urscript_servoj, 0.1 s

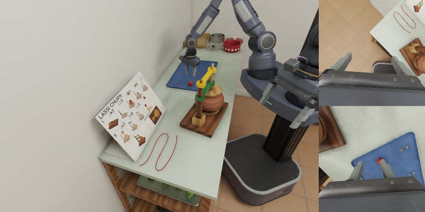R joints 14 30 -20 106 -13 36 -48, 395 -405 143, 0 0 -100, 47 -88 0, 48. L joints -12 1 -16 104 -21 54 2, 447 308 384, 34 0 -94, 0 -100 0, 110. Torso joints 567. Base. Camera 889 613 781, -19 -76 -63, -95 31 -9
servoj([0.2449, 0.5189, -0.3432, 1.8538, -0.2312, 0.6285, -0.8455]) # right
rq_move(144) # right
servoj([-0.2140, 0.0216, -0.2821, 1.8092, -0.3685, 0.9505, 0.0290]) # left
rq_move(0) # left
set_torso([0.567])
set_base([0.000, 0.000, 0.0000])

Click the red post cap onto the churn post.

servoj([0.3947, 0.5849, -0.3180, 1.8252, -0.2002, 0.5487, -0.9489]) # right
servoj([-0.2142, 0.0216, -0.2820, 1.8094, -0.3693, 0.9506, 0.0300]) # left
set_base([0.000, 0.000, 0.0002])
